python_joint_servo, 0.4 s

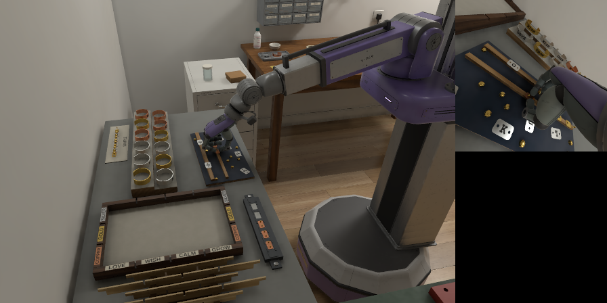R joints -9 78 102 -4 -41 6, 723 110 10, 0 0 -100, 100 8 0, 0, tips 17 35 104, 19 57 103, 7 36 84, -8 31 76, -18 32 68. Torso joints 683. Base. Camera 824 1043 652, -12 -82 -56, -99 15 -1
arm.servo_j([-0.150, 1.359, 0.102, -0.065, -0.714, 0.108])
arm.gripper.move(0.000)
arm.move_thumb(0.017, 0.035, 0.104)
arm.move_index(0.019, 0.057, 0.103)
arm.move_middle(0.007, 0.036, 0.084)
arm.move_ring(-0.008, 0.031, 0.076)
arm.move_little(-0.018, 0.032, 0.068)
torso.move(0.683)
base.move(0.000, 0.000, 0.000)

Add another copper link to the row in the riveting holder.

arm.servo_j([-0.150, 1.369, 0.100, -0.063, -0.725, 0.106])
arm.move_thumb(0.017, 0.037, 0.103)
arm.move_index(0.019, 0.055, 0.103)
arm.move_middle(0.007, 0.034, 0.080)
arm.move_ring(-0.008, 0.030, 0.072)
arm.move_little(-0.017, 0.032, 0.066)
